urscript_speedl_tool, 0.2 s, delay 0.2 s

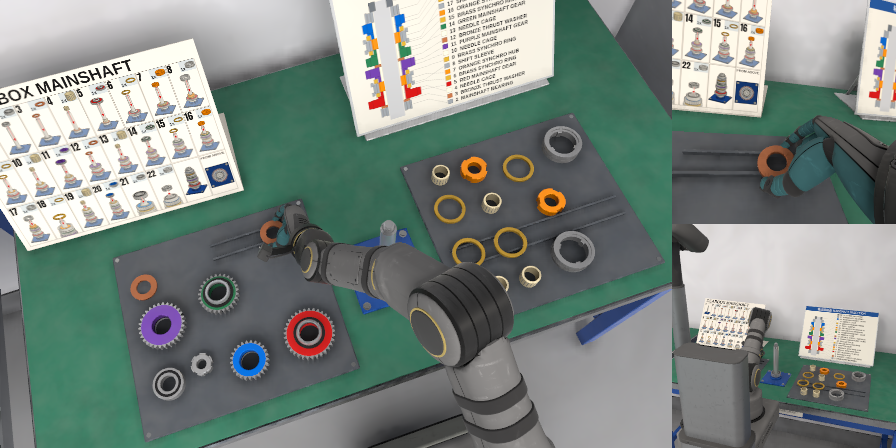R -163 969 431, -58 81 6, 12 1 99, 28, tips 12 11 105, 13 66 105, 5 37 55. Base. Camera 983, -5 91 42, 100 5 0

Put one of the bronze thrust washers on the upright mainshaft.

speedl(in_tool([0.101, -0.003, -0.147, 0.13, 0.00, -0.19]), a=5)
rq_move(213)
set_thumb([0.000, 0.000, 0.000])
set_index([0.000, 0.000, 0.000])
set_middle([0.000, 0.005, -0.007])
set_base([0.000, 0.000, 0.00])
